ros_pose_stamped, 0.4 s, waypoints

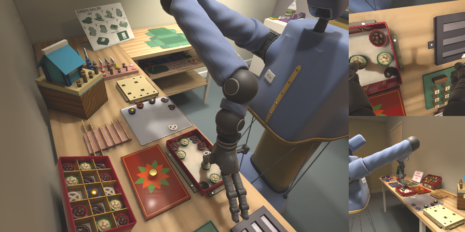R 566 309 52, 1 20 -98, 3 98 20, 152, tips 0 -120 156, 15 119 160, -15 118 161. Base. Camera 855 599 674, -26 -71 -65, -95 31 5
pose: {position: {x: 0.5662, y: 0.3093, z: 0.0524}, orientation: {x: 0.013, y: 0.995, z: 0.102, w: 0.002}}
gripper: {position: 0.1523}
thumb: {thumb_x: 0.0000, thumb_y: -0.1197, thumb_z: 0.1565}
index: {index_x: 0.0152, index_y: 0.1186, index_z: 0.1600}
middle: {middle_x: -0.0152, middle_y: 0.1181, middle_z: 0.1605}
base: {forward: 0.0000, left: 0.0000, turn_left: 0.000}

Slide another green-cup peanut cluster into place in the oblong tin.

pose: {position: {x: 0.5475, y: 0.3110, z: 0.0517}, orientation: {x: 0.013, y: 0.995, z: 0.103, w: 0.002}}
thumb: {thumb_x: 0.0000, thumb_y: -0.1194, thumb_z: 0.1568}
index: {index_x: 0.0152, index_y: 0.1186, index_z: 0.1606}
middle: {middle_x: -0.0152, middle_y: 0.1184, middle_z: 0.1603}
base: {forward: 0.0000, left: 0.0001, turn_left: 0.001}
